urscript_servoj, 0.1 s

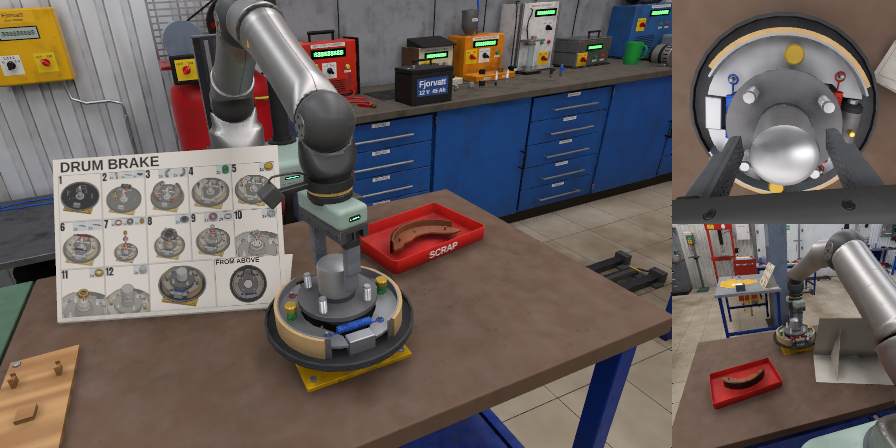R joints 2 54 6 62 -5 65 82, 710 18 136, 0 0 -100, -98 -21 0, 73. Torso joints 587. Camera 1232 -169 487, -84 31 -44, 37 93 -6
servoj([0.0265, 0.9429, 0.1064, 1.0755, -0.0946, 1.1269, 1.4350])
rq_move(85)
set_torso([0.587])

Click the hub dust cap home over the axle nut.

servoj([0.0262, 0.9424, 0.1063, 1.0753, -0.0948, 1.1286, 1.4353])
rq_move(70)
